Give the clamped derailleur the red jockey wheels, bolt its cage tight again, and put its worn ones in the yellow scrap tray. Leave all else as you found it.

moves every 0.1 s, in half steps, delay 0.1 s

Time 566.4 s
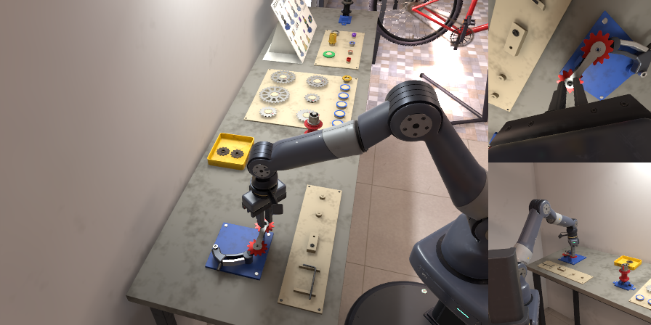C543 R506719421500600500436500423016e579620409

R502498500498380500500
R502498500500380500500
R502498498500380500500
R502500500500378500500
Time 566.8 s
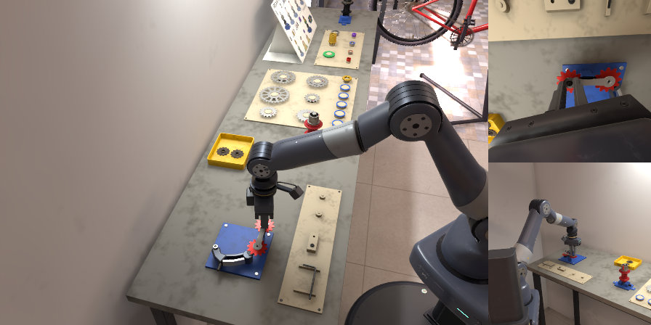C543 R506719421500600500519500402016e579620409

R502498500500380500500
R502498500500380500500
R502498500500378498500
R502500500500380498500
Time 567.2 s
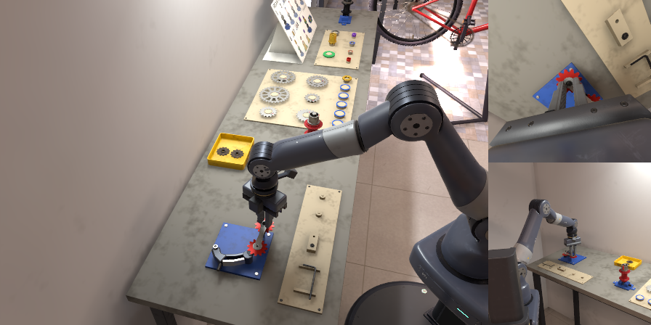C543 R506719421500600500589500454016e579620409

R500500500498380500500
R500498500498380500500
R502498500500380500500
R502498500500382500500
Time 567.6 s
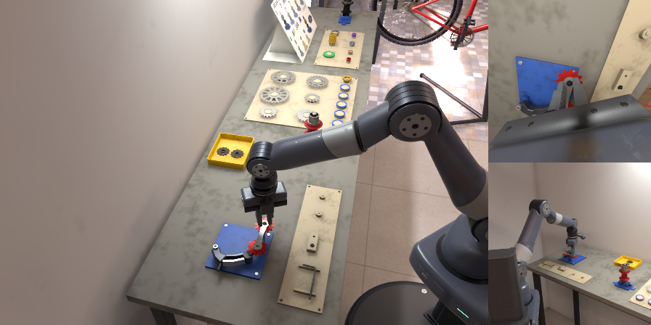C543 R506719421500600500591500541016e579621409

R502498500500382500500
R502500500498388500484
R502500500498430500500
R502498500500474500500
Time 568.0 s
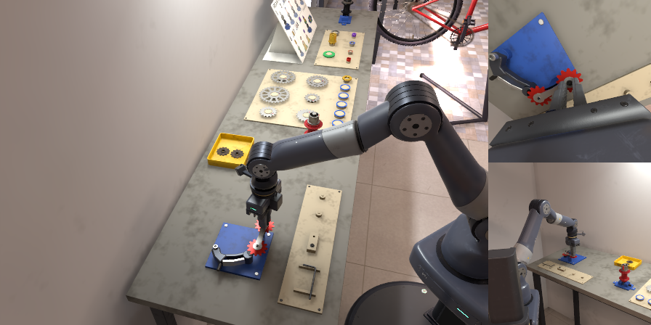C543 R506719421500600499539500592008e579621409

hold
hold
hold
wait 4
R502496500500548500500
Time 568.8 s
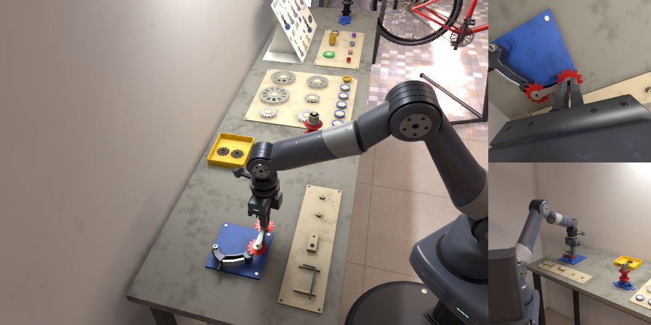C543 R506719421500600500542500591007e579620409

R502496500500598502500
R502496500502618502500
R502496500500622500500
R502496500500620500500
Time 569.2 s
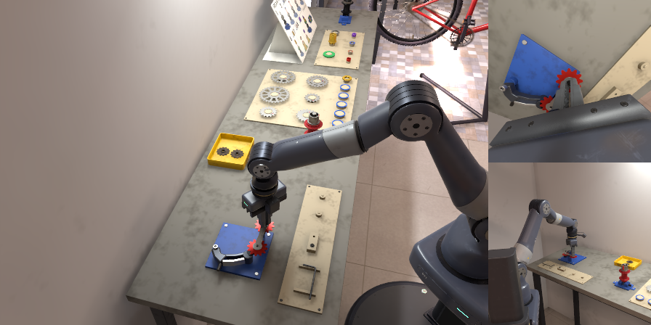C543 R506719421500600499597500526007e579620409

R502496500500620500500
R502496500502620500500
R504496501500620500500
R504496501500620500500
